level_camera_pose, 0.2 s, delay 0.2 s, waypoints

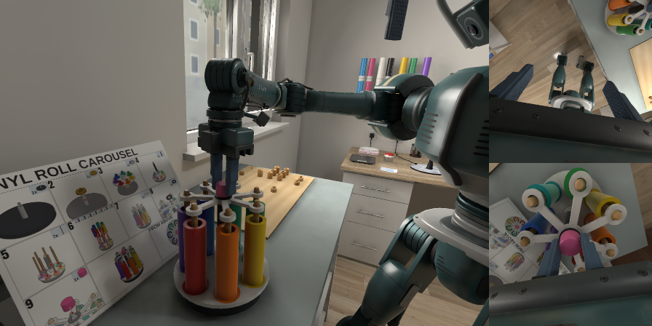R -35 194 482, -1 100 0, 71 0 -70, 31. L 210 -77 311, 0 100 0, -32 0 95, 110. Base. Camera 426, 1 29 96, 100 -4 0
R491549370499600500571500430031 L553481328500600500468500595110 B500500500

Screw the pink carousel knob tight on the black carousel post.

R491548370500600499490499400020
